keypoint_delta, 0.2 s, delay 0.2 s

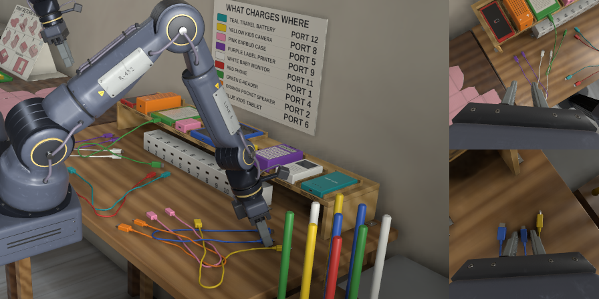R 131 681 1237, 37 93 7, 19 0 -98, 26. L -457 434 1844, 34 94 3, 9 0 -100, 30. Base. Camera 696, 2 35 94, 100 -5 0

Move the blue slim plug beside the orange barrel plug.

R501501501504499474495499525 L500500500 B500500500
